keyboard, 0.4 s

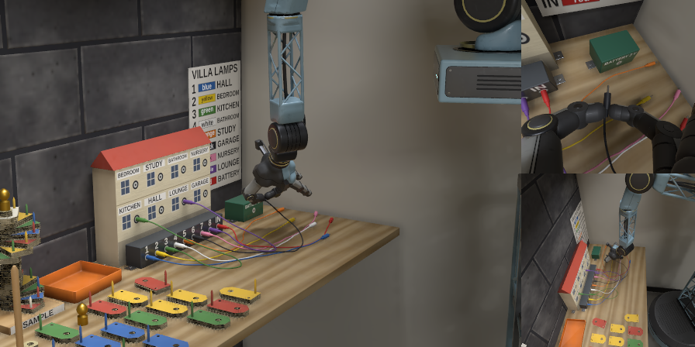R 10 610 2250, -21 76 61, 87 -14 47, 3, tips 0 -16 158, 30 126 156, 0 10 161, -30 125 156. Base. Camera 709, 0 23 97, 100 0 0

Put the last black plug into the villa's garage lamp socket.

> a85 r14 s12 q22 x3
